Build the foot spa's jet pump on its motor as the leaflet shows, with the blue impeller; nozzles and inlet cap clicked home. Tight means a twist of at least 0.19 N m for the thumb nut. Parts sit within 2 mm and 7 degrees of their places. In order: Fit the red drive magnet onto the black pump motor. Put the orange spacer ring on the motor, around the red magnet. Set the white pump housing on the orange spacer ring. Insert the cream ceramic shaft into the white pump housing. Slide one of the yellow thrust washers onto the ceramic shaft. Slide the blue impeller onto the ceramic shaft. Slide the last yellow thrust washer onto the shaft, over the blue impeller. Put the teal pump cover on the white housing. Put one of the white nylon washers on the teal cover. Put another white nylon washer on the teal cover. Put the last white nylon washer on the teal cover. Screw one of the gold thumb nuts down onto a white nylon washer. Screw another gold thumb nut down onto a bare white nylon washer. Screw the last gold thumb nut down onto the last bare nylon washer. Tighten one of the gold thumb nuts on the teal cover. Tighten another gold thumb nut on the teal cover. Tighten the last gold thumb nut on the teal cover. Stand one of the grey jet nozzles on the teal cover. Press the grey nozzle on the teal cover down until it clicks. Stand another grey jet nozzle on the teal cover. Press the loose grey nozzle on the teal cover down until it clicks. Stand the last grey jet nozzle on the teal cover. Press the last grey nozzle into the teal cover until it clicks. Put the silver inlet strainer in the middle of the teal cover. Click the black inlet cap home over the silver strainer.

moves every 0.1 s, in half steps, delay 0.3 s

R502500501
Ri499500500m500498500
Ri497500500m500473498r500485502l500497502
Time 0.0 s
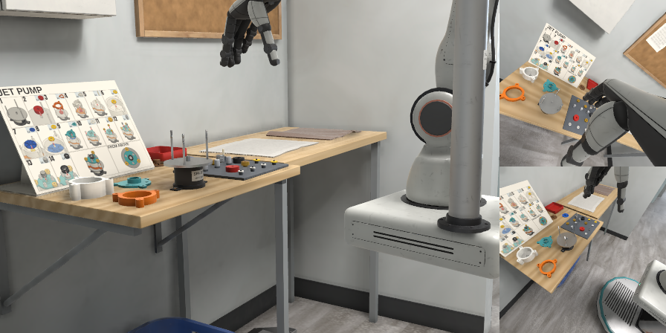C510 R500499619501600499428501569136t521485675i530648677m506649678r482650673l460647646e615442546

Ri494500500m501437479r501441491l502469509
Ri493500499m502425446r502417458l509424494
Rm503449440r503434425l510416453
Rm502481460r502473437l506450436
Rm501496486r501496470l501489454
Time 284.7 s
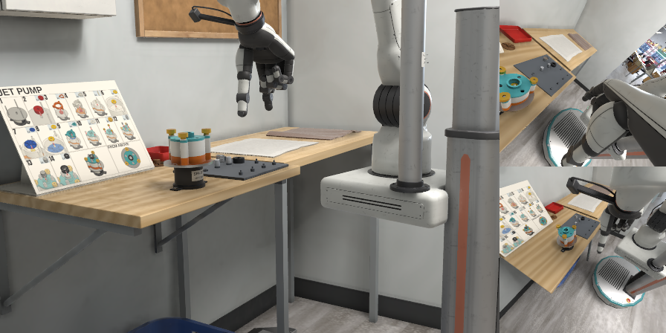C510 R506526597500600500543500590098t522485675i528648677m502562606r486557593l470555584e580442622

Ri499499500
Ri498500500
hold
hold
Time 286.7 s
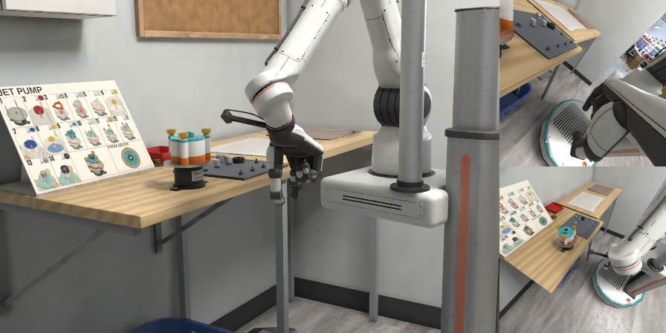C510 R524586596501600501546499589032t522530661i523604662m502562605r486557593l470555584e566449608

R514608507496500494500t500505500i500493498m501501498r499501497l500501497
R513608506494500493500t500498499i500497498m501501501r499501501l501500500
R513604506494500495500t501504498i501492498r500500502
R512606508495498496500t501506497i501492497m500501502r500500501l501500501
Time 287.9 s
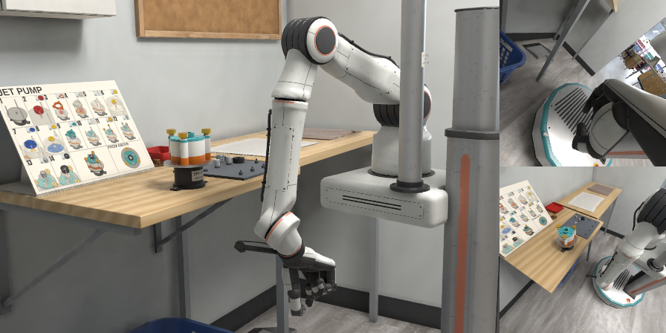C510 R534659599514599496547497588014t524542654i525595657m502560602r486557593l469555584e531498582

R504592502496500498500i499501501l500500502
R504588502t500498501m499501502
R501586503
R499582502
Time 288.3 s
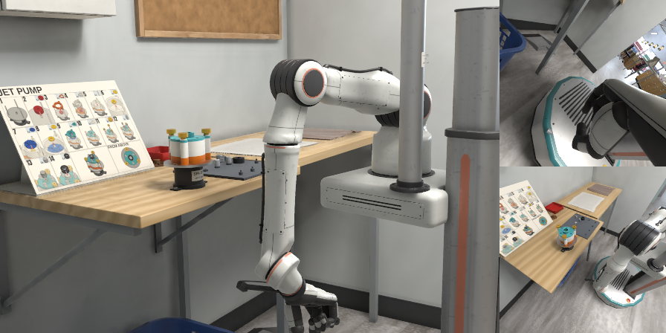C510 R536681600517599496547496588014t524542654i525594657m502560602r486557594l470555584e526519580

R500582500
R502570501
R502550501m500501502
R500524500
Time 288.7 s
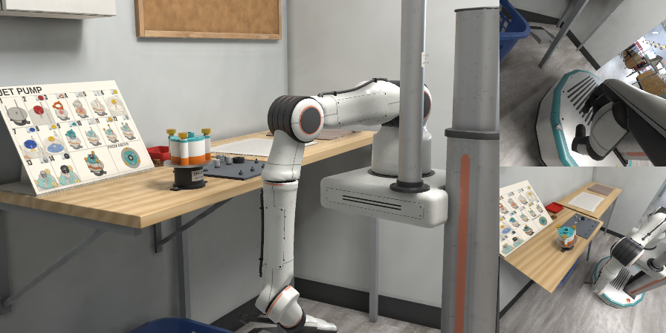C510 R536701600517598495547496588015t524540655i525595657m502560603r486557594l470556585e526538580

R499506502
hold
R502498501
hold
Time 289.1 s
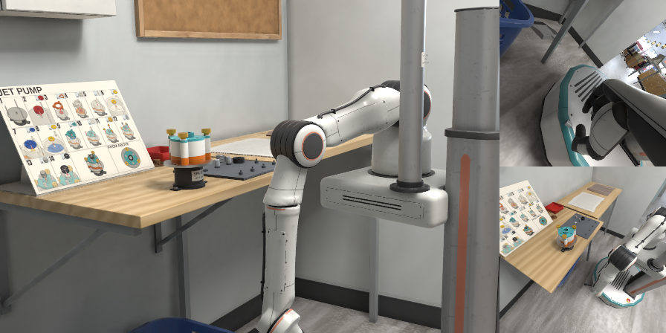C510 R536710600517598495547497588015t524540655i525595657m502560603r486557594l470556585e527545581

hold
hold
hold
R497500501m501501501
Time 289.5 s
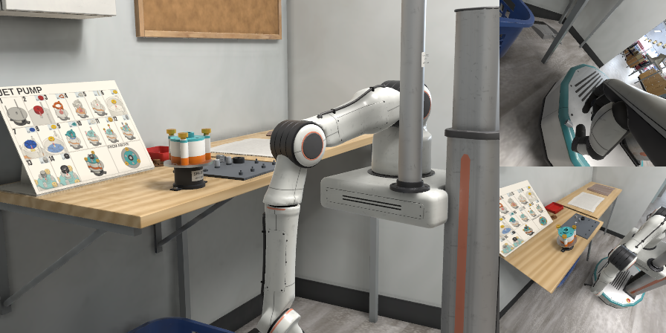C510 R536710600517598494547497588015t524540655i525595657m502560603r486557594l470556585e527545581

hold
hold
hold
hold
R502520501
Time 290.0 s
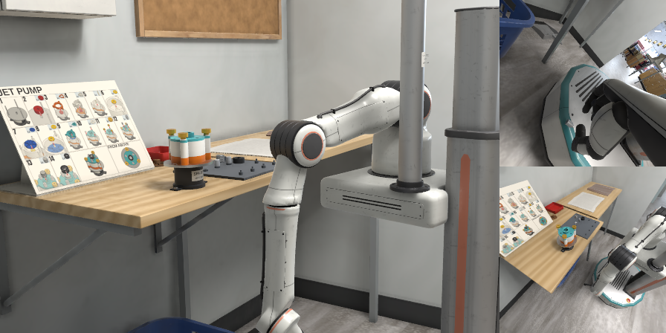C510 R536710600517598494547497588015t524540655i525595657m503560603r486557594l470556585e527545581

R503540504500502500500
R506544505
R503536504500502500500
R502520501
hold
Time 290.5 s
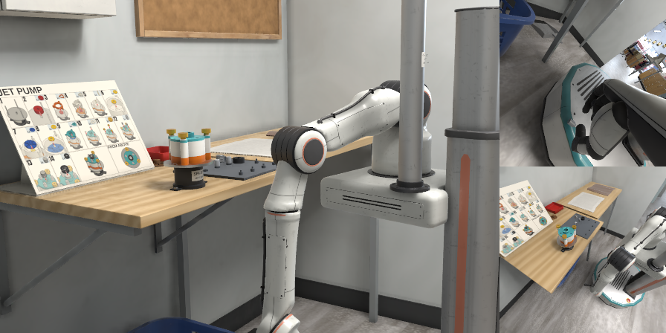C510 R536716600517598495548496588015t524540655i525595657m503560603r486557594l470556585e528553582

hold
hold
hold
hold
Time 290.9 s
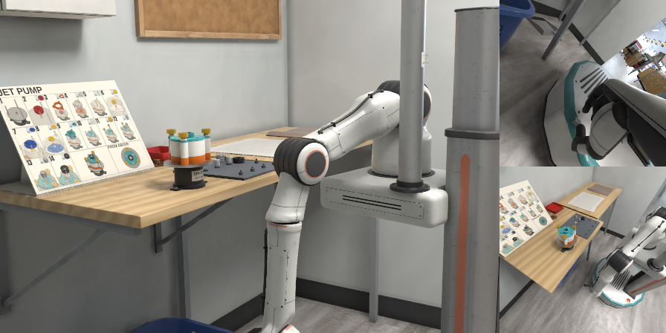C510 R536720600517598495548496588015t524540655i525595657m503560603r486557594l470556585e529556583

R500510500
R500520500
R501520503
R499514502
R500508500
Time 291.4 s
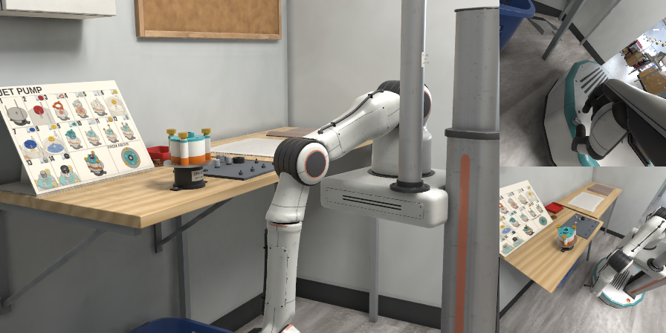C510 R536721600517598495548496588015t524540655i525595657m503560603r486557594l470556585e529558583

R502504501
hold
R500500500
hold
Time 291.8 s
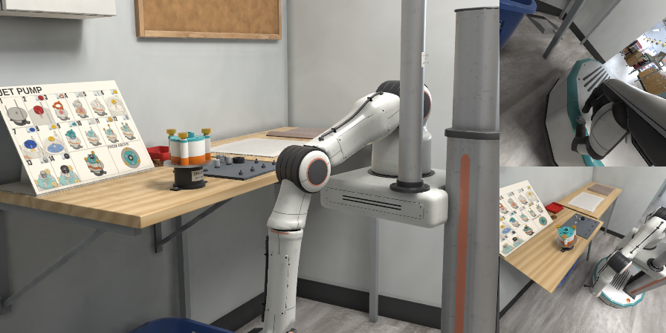C510 R537724600517598495548496588015t524540655i525595657m503560603r486557594l470556585e530560584

hold
Rt500502500i500496499m501502503
Rt500504500i500494499
hold
Ri500493499
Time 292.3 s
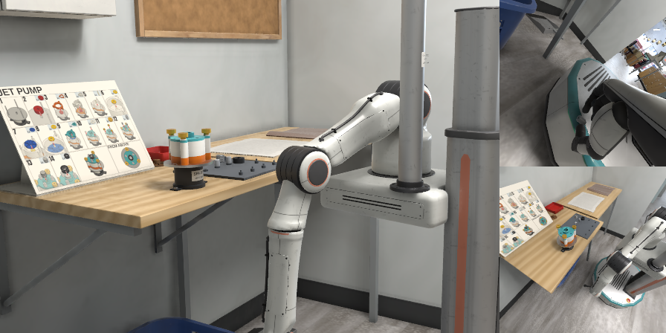C510 R537725600517598495548496588015t524541655i525595657m503560603r486557594l470556585e530561584

Rt500501500
Rt500501500i500493499
Rt500502500i500493498
Rt500502500i500492498
Rt500502500i501492498
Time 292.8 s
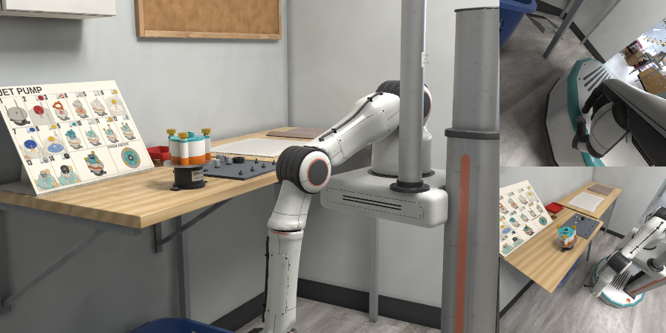C510 R537725600517598495548496588010t524545655i525593658m503560603r486557594l470556585e530561584

Rt500502500
Rt500502500
Rt500502500i500493499m500502503
Rt500502500
Rt500502500i500493498
Rt500502500i501492498
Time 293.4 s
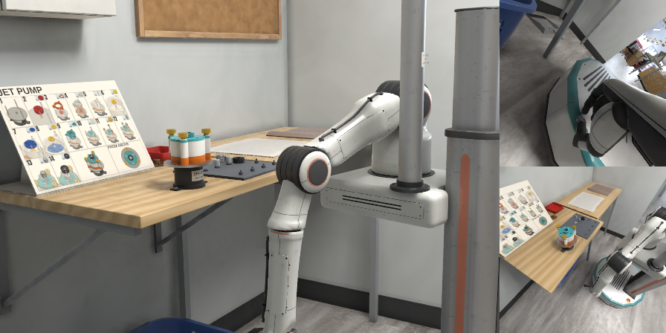C510 R537725600517598495548496588005t524548655i526591658m503559603r486557594l470556585e530561584

Rt500502500m499503503
Rt500502500i500492498
Rt500503500i500492498
hold
Rt500503500
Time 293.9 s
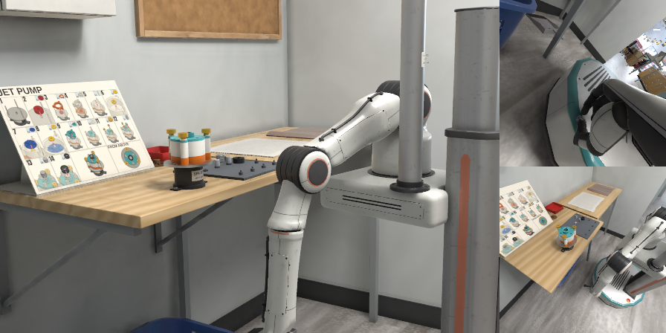C510 R537725600517598495548496588001t524551655i527588658m502559603r486557594l470556585e530561584

Rt500503500i500492498
Rt500503500
Rt500503500m501503503
Rt500499499i499495497m502503502
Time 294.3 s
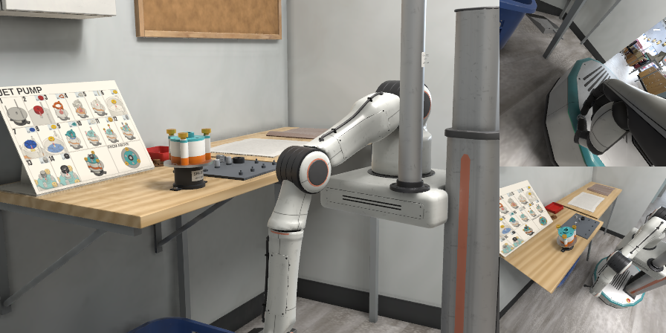C510 R537725600517598495548496588000t524555655i527587659m502559603r486557594l470556585e530561584

Rt500501498i499493496m503502500r500501497l500500498
Rt501503498i500492496m503501497r500500496l501500496
Rt501503498i500493497m503500495r500500496l501501496
Rm502500495r500500496l501501496
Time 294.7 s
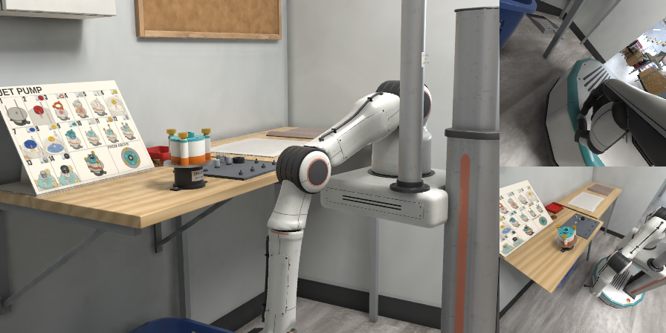C510 R537725600517598495548496588000t524555654i527586658m504560602r486557593l470556584e530561584

Ri500495498m502500496r500500496l501501496
Rm501500496r500501496
Rt500505498m501501496r500501496l500501497
Rm500501497
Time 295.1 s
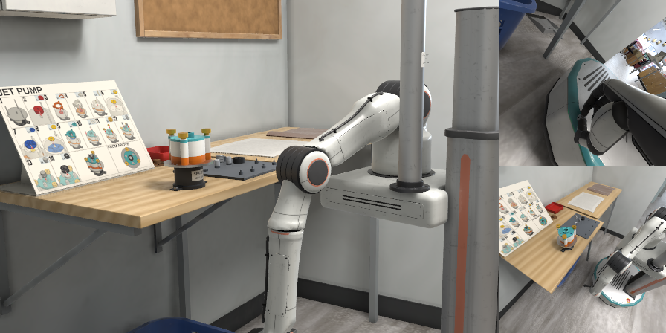C510 R537725600517598495548496588000t524554655i526584657m508560596r486557587l470557578e530561584

Rm500502498r500501496l500501497
Ri500496498m501502498l500501497
hold
Rm501502498r499502498l500501498
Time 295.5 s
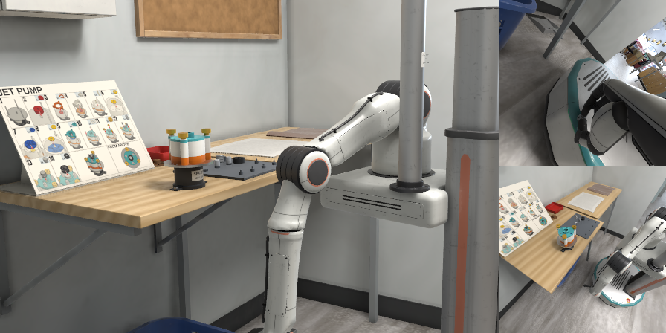C510 R537725600517598495548496588000t524554655i526584657m508562591r486558583l469558575e530561584

hold
hold
hold
hold
R500498500
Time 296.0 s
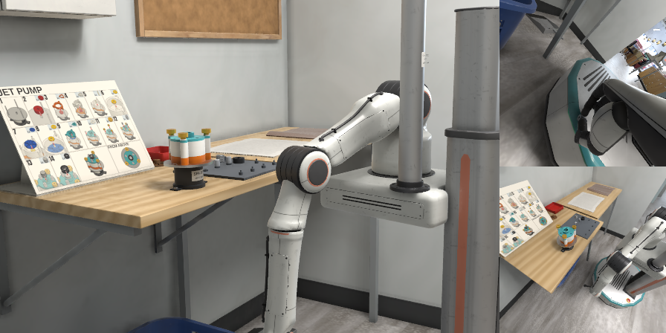C510 R537725600517598495548496588000t524554655i525584657m510564589r486560580l469559572e530561584

R500492500
R500484500
R500480500
R502478501
R502474501
R500474500
